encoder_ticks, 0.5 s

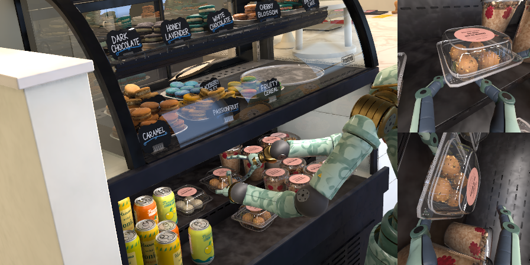R joints 55 -17 -48 52 -9 -31 29, 570 191 652, 77 47 -42, 33 27 90, 83, tips 0 -47 97, 0 49 97. L joints 27 42 -17 77 -80 26 -156, 548 277 613, 84 -41 -35, -46 -89 -7, 29, tips 0 19 96, 0 -20 97. Torso joints 157. Camera -503 1288 1342, 71 -62 -33, -68 -72 -10
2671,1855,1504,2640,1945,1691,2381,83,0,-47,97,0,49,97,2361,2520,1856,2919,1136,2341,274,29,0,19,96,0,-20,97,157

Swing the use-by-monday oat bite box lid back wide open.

2671,1855,1504,2640,1949,1692,2381,83,0,-48,97,0,49,97,2343,2493,1895,2907,1187,2354,221,15,0,12,95,0,-15,95,157
